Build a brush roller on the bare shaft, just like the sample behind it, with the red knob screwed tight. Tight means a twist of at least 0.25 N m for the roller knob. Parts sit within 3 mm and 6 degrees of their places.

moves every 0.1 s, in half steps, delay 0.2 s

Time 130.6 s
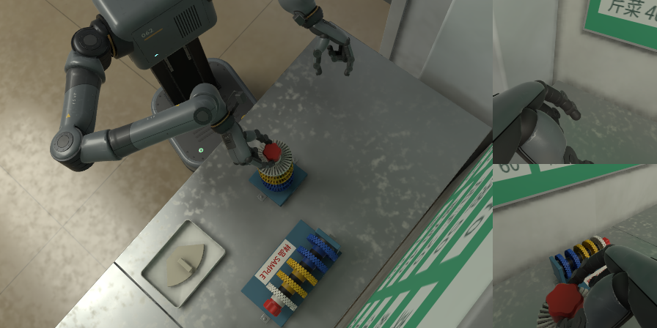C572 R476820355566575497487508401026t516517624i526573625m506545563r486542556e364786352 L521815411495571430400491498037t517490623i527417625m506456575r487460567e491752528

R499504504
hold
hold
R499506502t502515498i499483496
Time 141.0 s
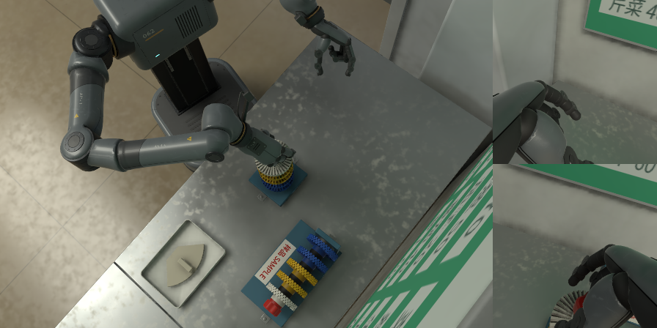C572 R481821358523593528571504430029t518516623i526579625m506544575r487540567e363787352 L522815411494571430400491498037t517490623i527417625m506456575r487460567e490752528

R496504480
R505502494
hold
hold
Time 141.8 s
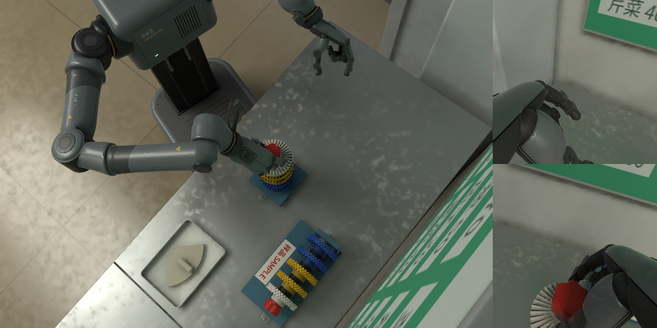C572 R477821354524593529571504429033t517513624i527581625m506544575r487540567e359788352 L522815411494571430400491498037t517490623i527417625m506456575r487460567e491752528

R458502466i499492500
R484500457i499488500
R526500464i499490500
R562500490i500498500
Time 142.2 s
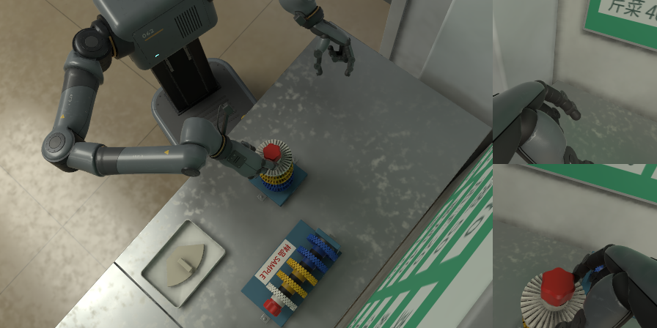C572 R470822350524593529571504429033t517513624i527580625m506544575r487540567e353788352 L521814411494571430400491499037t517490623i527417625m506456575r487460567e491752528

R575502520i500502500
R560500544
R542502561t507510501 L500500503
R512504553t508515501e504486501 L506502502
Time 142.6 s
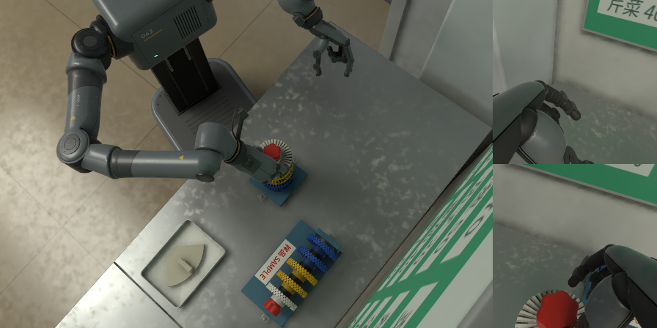C572 R482821352522593530571505430044t511501623i526579625m506544575r487540567e365788352 L521814410495571430400491499037t517490623i527417625m506456575r487460567e491752527

R474504539t505512500e472486499
R438506513t501503500e440496498
R420508485t499499500e425502501 L493498499
R433508458t498497500
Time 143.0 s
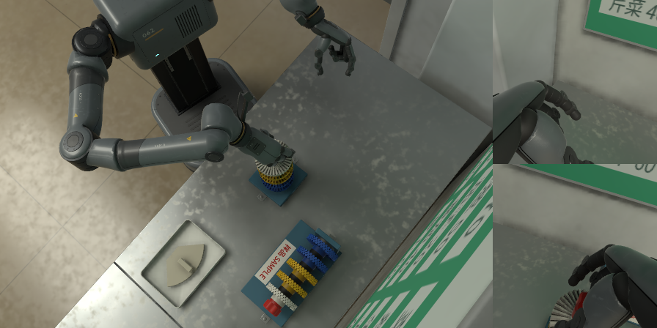C572 R477821359524593528571503430031t518516624i527582625m506544575r487540567e362786352 L522815411494571430400491498037t517490623i527417625m506456575r487460567e490752528

R455506439i499489500 L498500496
R487504446i498482501
R522500463i499487500
R541500504i500497500
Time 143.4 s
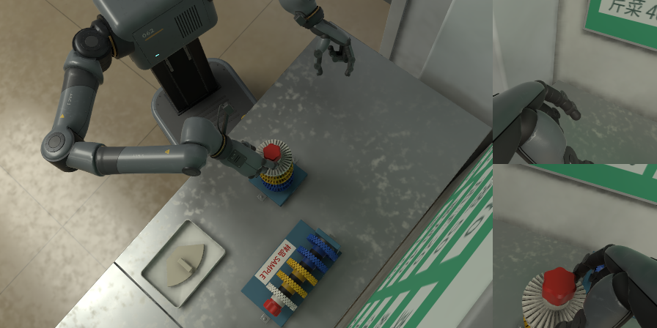C572 R471822349523593529571504430032t517513623i527580625m506544575r487540567e353787352 L521815410495571430400491498037t517490623i527417625m506456575r487460567e491752527

R544500538i500502500 L506502505
R524500537i500504500
R501498517
R493500505t501501500
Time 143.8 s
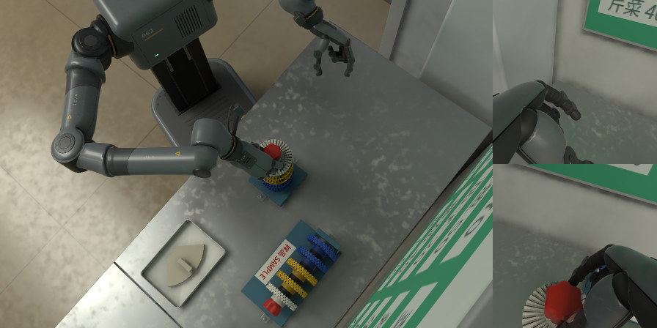C572 R478822353523593529571504429033t516512623i526579625m506544575r487540567e360787352 L522815411494571430400491499037t517490623i527417625m506456575r487460567e490752528

hold
hold
hold
Rt500503500i500497500 L500500500
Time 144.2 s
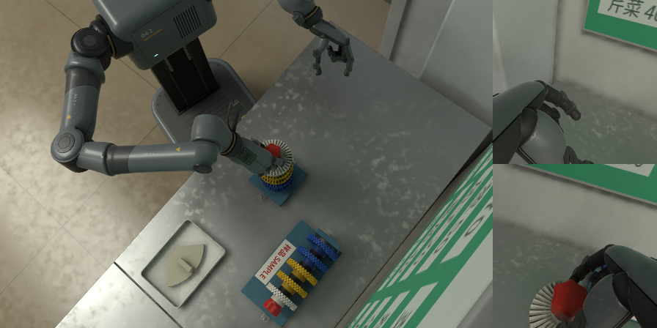C572 R477822354523593529571504429032t517513623i526579625m506544575r487540567e360787352 L521815411494571430400491499037t517490623i527417625m506456575r487460567e490752528

R499500502500502500500t500509500i499492500
R499500502500504500500t500512500i499488500
R499500502500508500500t500507500i500498500
R499502502500516500500t501508499i499490498m500500499r500500499
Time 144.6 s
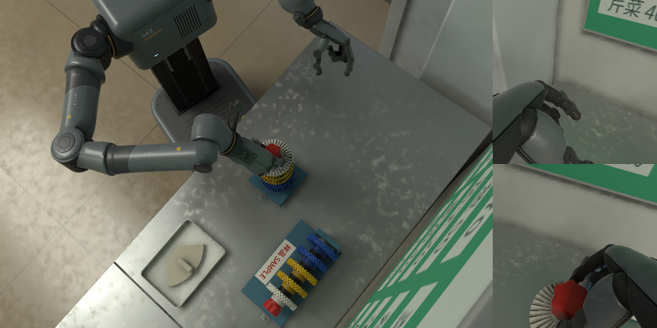C572 R477822354524593528570504428026t516517624i526576625m506544575r487540567e360787352 L522815411495571430400491498037t517490623i527417625m506456575r487460567e491752528

R499502502500526500500t502519496i498479495m500500497r500500497
R499502502500532500500t504527493i498471491
R497502503500532500500m500500497r500500497
R497502503500532503500t505529492i498470490m500500497r500500497
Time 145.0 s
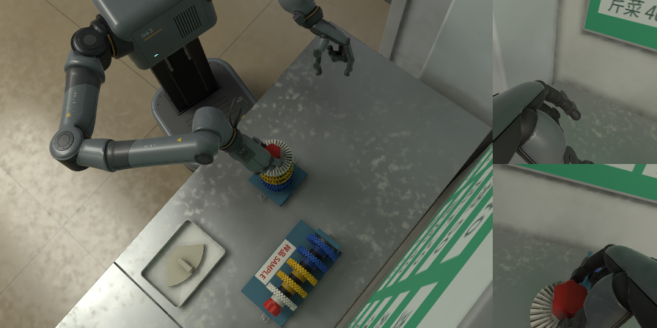C572 R477822354529593524556504417024t515519623i526575625m506544573r487540564e361784352 L522815411495571430400491498037t517490623i527417625m506456575r487460567e491752528

R497502503500532503500m500500497r500500497
R497502503500532500500m500500497r500500497
R497502503500532500500
R497504503502532501500t506528492m500500497r500501497
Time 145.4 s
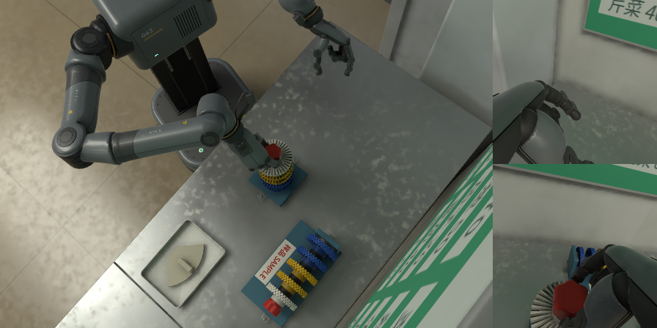C572 R477822354534593516535504406024t514520623i526575625m506544569r487540561e364781352 L522815411495571430400491498037t517490623i527417625m506456575r487460567e491752528

R497504503500532503500
R496504505499532502500m500500497r500501498
R496504505500532500500
R497504503502532501500t506528492m500501498r500501499
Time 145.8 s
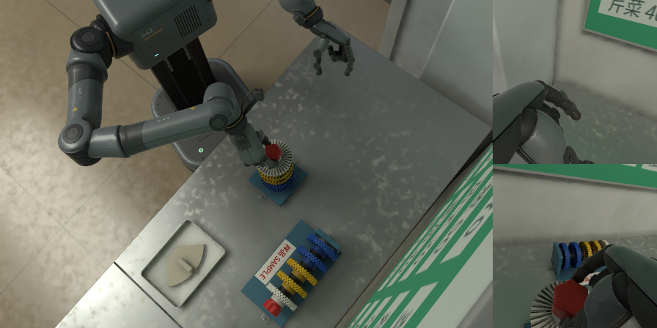C572 R477821355537593506508503400024t515520623i526575625m506544565r487541558e370778353 L522815411495571430400491498037t517490623i527417625m506456575r487460567e491752528

R497504503502532504500
R496504505500532503500
R496504505502532501500
R496504505502534501500
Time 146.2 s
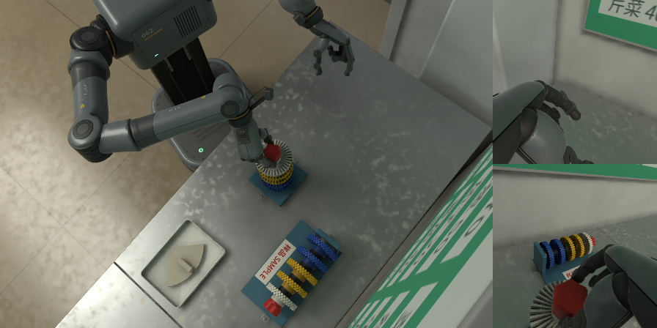C572 R477821355538593497484503401024t516519623i526575625m506545564r487542557e377777355 L522815411495571430400491498037t517490623i527417625m506456575r487460567e491752528

R499504504502532501500
R498504506502532501500
R498504506503532503500
R499506504503532503500e535488517
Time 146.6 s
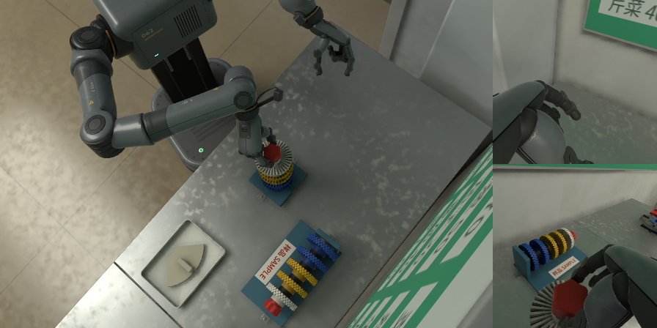C572 R477821355536592488461504408025t516519623i526575625m506545564r487542557e384776357 L522815411495571430400491498037t517490623i527417625m506456575r487460567e491752528

R498506506502532501500e533478520
R498506506502532501500e534478522
R498506506503532503500e533478523
R498506506503532503500e534480525
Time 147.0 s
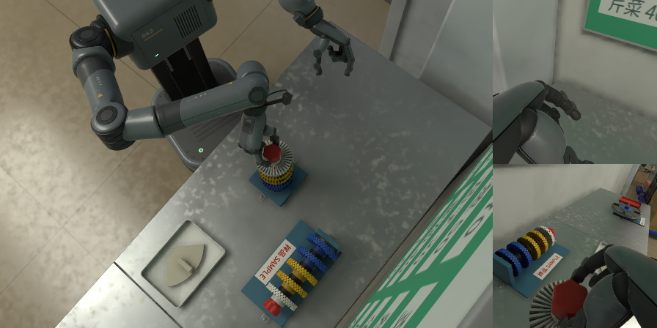C572 R477821356533592480442503419025t516519623i526574625m506545564r487542557e392772362 L522815411495571430400491498037t517490623i527417625m506456575r487460567e491752528

R498506506503532503500e533482526
R500506506504532501500e533486526
R500506506503532500500e531490525
R500506506502532501500e530490526
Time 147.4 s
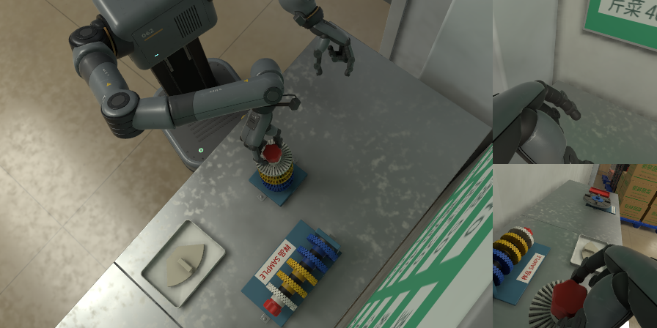C572 R477821356526593473422504437025t517518623i526574625m506545564r487542557e399768367 L522815411494571430400491498037t517490623i527417625m506456575r487460567e491752528

R500508506503532503500e532492528
R500508506504532501500e530496526
R500508506503532500500e527498527
R500508506503532500500e529500528
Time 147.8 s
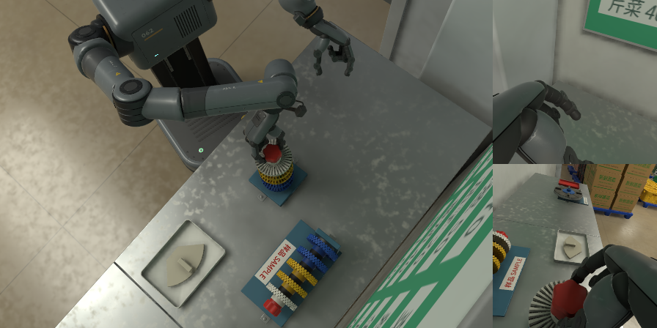C572 R477821356519592467409504458025t517518623i526574625m506545564r487542557e406765373 L522815411494571430400491498037t517490623i527417625m506456575r487460567e491752528

R500508506504530501500e527504524
R499506504504518501500e517502514
hold
hold
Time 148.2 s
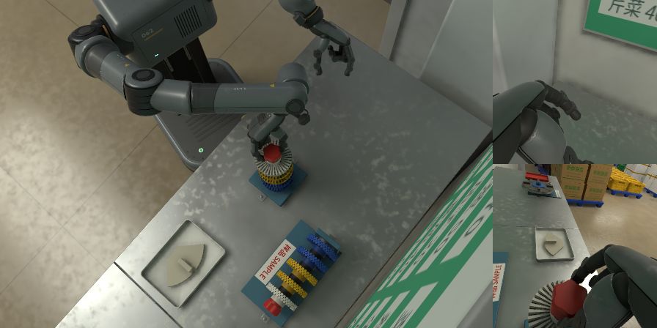C572 R478821356513593464403504475025t517517623i526573625m506545564r487542557e411765378 L522815411494571430400491498037t517490623i527417625m506456575r487460567e491752528

R499508504
Rt503524495i498479494
R499506504t501508499i499493499
R499504504t500499500i500501500
Rt500499500i500501500
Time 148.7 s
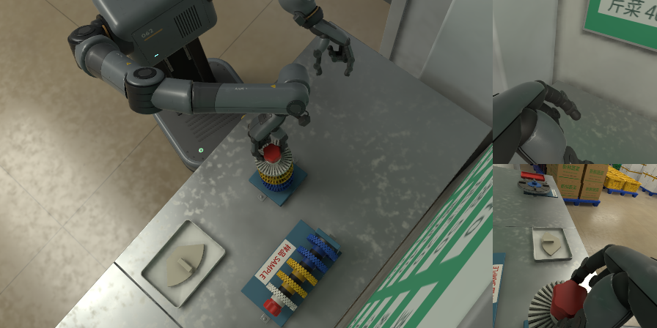C572 R477821356513593464403504475027t517516624i526573625m506545564r487542557e411765379 L522815411494571430400491498037t517490623i527417625m506456575r487460567e491752528

R500504503t500499500i500502500
R502504501500496500500t499499500i500502500e499492504
R500504500500492500500t499496500i500505500m500500502r500499501e496484505
R499502502500488500500m500499505r500499505e490480502
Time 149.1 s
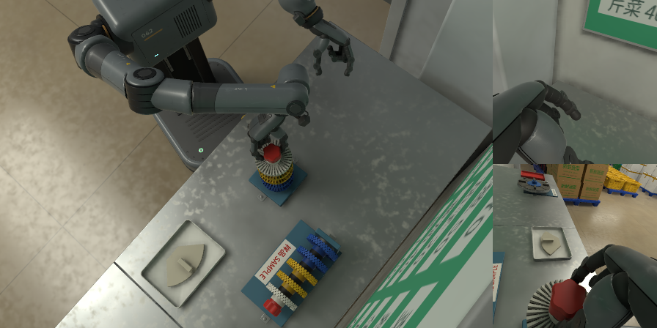C572 R477822357513593465404504473030t517514624i526576625m506545564r487542557e411764379 L521815411494571430400491499037t517490623i527417625m506456575r487460567e491752528

R500500500501482498500t500499500i500502500m500498507r500499505
R498500499501474498500m500499507r500499506e480472499
R497498497500468500500m500500505r500499505
R497498497500464500500t500501500
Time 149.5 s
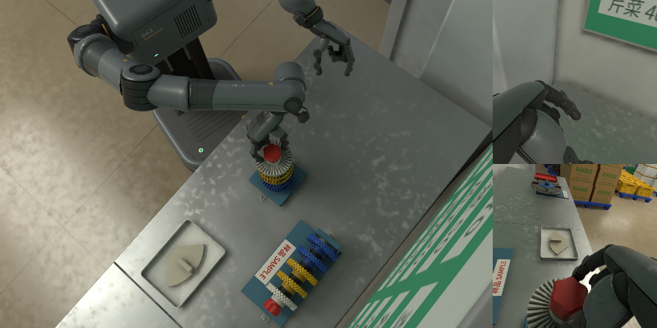C572 R478822357518593468408504460033t517512624i526579625m506543571r487541562e408760379 L522815411494571430400491499037t517490623i527417625m506456575r487460567e491752528

R498500496500464500500m500500503r500500502
R498500496500464500500m500500503r500500501
R498500496500462500500m500501504
R500500494501462498500
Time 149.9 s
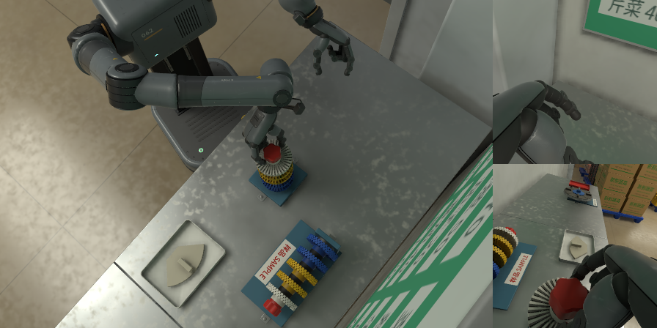C572 R477822357527593474424503435032t517512624i526579625m506543574r487540566e401755376 L521815411494571430400491499037t517490623i527417625m506456575r487460567e491752528

R500500494501464498500
R500502494500464500500
R501502493500464500500
R501502493500464500500
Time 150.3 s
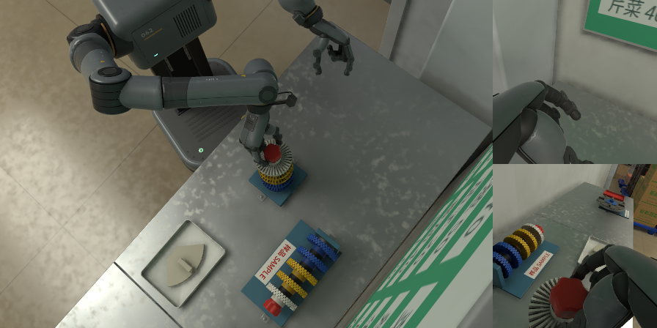C572 R477822356533593483445504416033t517513624i527580625m506544575r487540566e393752373 L521814411494571430400491499037t517490623i527417625m506456575r487460567e491752528

R502502494501464498500
R504500493501462498500
R504500493500462500500
R504502493500464500500
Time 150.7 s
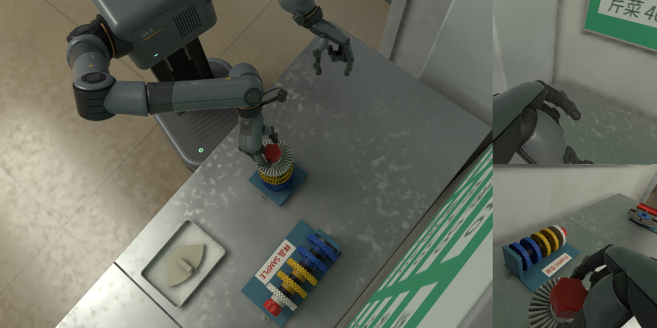C572 R477821356536593491467504406033t517513624i527580625m506544575r487540566e385751369 L521814411494571430400491499037t517490623i527417625m506456575r487460567e491752528

R504502495500464500500
R504502495501462498500
R505502494501462498500
R507502495500462500500m500500501
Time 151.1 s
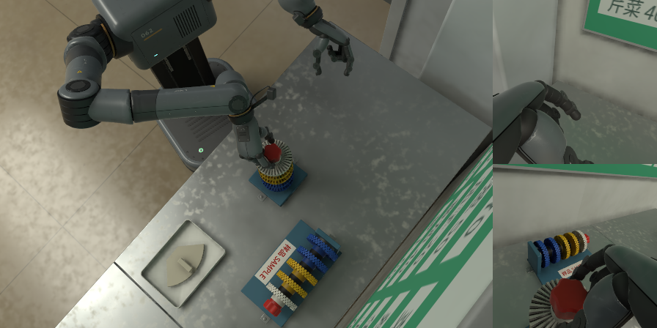C572 R476821355537593501494504400033t517513624i527580625m506544575r487540566e376753365 L521814411494571430400491499037t517490623i527417625m506456575r487460567e491752528

R507500495500464500500
R507500495501464498500
R505502497501462498500
R503502497500462500500
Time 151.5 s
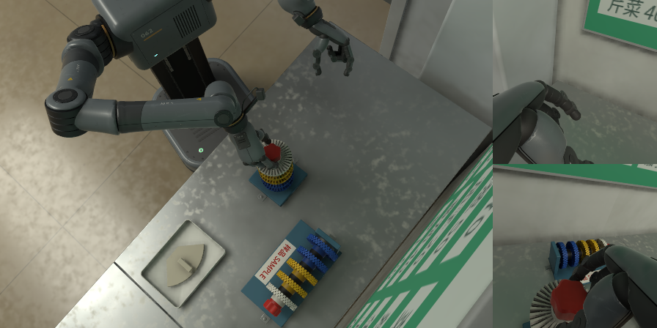C572 R477821355535593513525504403033t517513624i527579625m506544575r487540566e369756362 L521815411494571430400491499037t517490623i527417625m506456575r487460567e491752528

R503502497500464500500
R504502495501464498500
R502502494501464498500
R502502494501464498500
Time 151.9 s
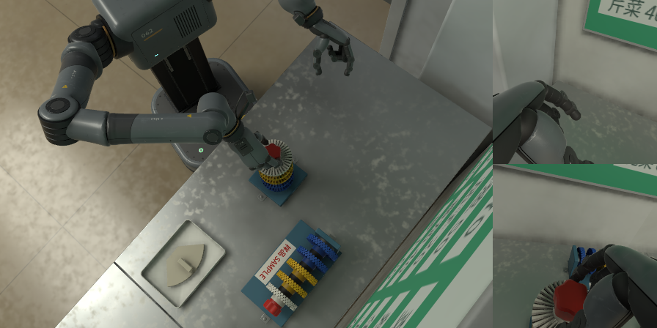C572 R477821355530593521548504412033t517513624i526579625m506544575r487540566e363761359 L521815411495571430400491498037t517490623i527417625m506456575r487460567e490752528

R502502494500468500500
R502500494500476500500
R503500497501486498500
R501500498501492498500
